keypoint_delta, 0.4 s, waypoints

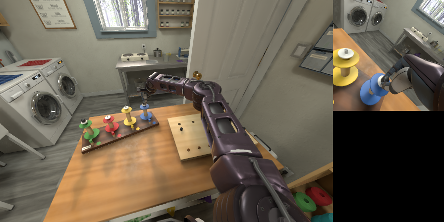R -140 399 569, -15 98 -8, -47 0 88, 5, tips 13 26 104, 13 51 106, 6 37 55, -8 34 49, -17 34 44. Base. Head -32 39. Camera 548, 0 64 77, 100 0 0

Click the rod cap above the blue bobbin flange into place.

R500500499498500505503500497t500500500i500500500m500500499r500501498l500500499 B500500500 E500500
